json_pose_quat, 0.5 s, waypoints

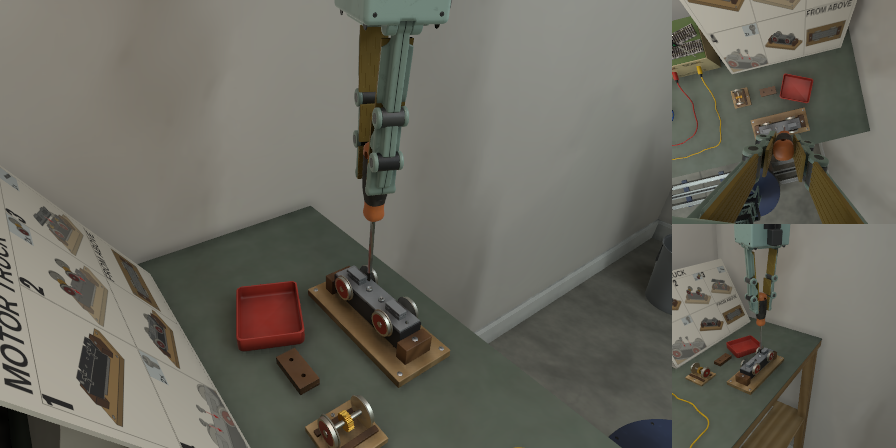R 655 -445 242, 2 -1 -100, -36 -93 0, 32. Camera 977 -64 477, -48 -69 -54, -82 57 0
{"arm": {"position": [0.655, -0.445, 0.242], "rotation": [0.001, 0.983, -0.186, 0.009], "gripper": 0.032}}

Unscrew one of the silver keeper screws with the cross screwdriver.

{"arm": {"position": [0.656, -0.442, 0.235], "rotation": [0.002, 0.983, -0.183, 0.009], "gripper": 0.022}}
